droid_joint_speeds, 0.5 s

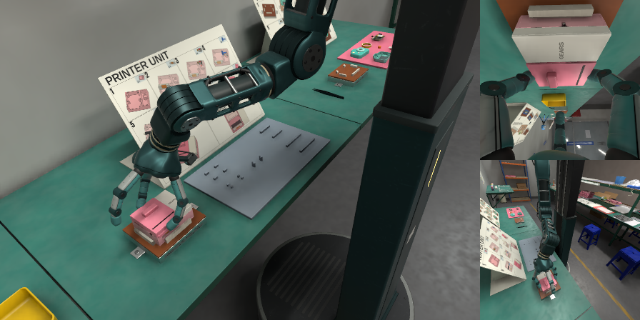R joints -74 11 81 -30 -75 -61, 237 450 80, -1 55 -83, -86 42 29, 98, tips 0 -53 152, 49 29 152, -54 31 152. Torso joints 811. Base. Camera -254 681 590, 54 -58 -62, -77 -64 -7

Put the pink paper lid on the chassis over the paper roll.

[0.00, 0.00, -0.01, 0.00, 0.00, 0.00, 0.22, 0.000, -0.057, 0.000, 0.049, 0.029, 0.002, 0.000, 0.000, 0.000, 0.000, 0.000, 0.000, 0.000]
